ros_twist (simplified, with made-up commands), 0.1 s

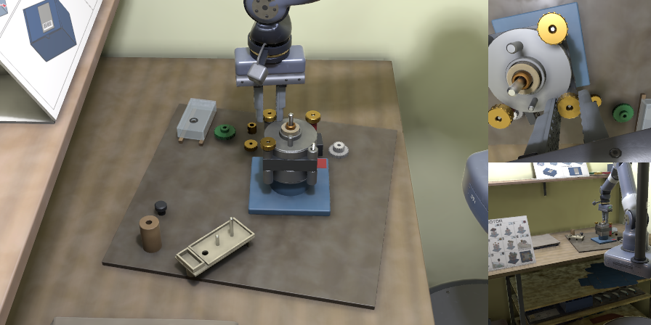R 464 -241 148, 0 0 -100, 96 -27 0, 22. Camera 823 742 942, -23 -72 -65, -95 32 -2

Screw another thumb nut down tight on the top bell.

twist: {linear: {x: 0.000, y: 0.000, z: 0.000}, angular: {x: 0.00, y: 0.00, z: -2.06}}
gripper: {position: 0.001}
